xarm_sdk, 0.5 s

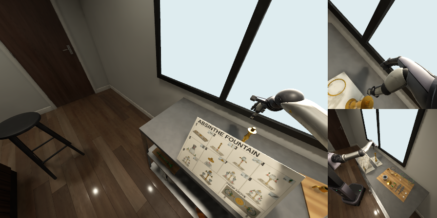R 561 -480 289, 12 12 -99, 80 -61 3, 64, tips 13 1 105, 20 78 105, 5 78 105, -8 34 56. Base. Head 0 41. Camera 136 -3 688, 76 0 -66, 0 -100 0
arm.set_servo_cartesian([561.1, -480.2, 288.9, 178.5, -9.5, 53.0])
arm.set_gripper_position(678)
arm.move_thumb(12.6, 0.8, 104.6)
arm.move_index(19.7, 77.5, 105.4)
arm.move_middle(5.1, 77.9, 105.4)
arm.move_ring(-8.3, 33.9, 56.0)
base.move(0.0, 0.0, 0.0)
head.move(-0.2, 40.9)

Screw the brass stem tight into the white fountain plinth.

arm.set_servo_cartesian([559.1, -482.9, 288.8, 178.5, -9.5, 53.0])
arm.move_thumb(12.8, 1.2, 104.3)
arm.move_index(19.7, 77.7, 105.4)
arm.move_middle(5.1, 78.1, 105.4)
arm.move_ring(-8.3, 34.0, 56.3)
base.move(-72.4, -73.6, 9.8)
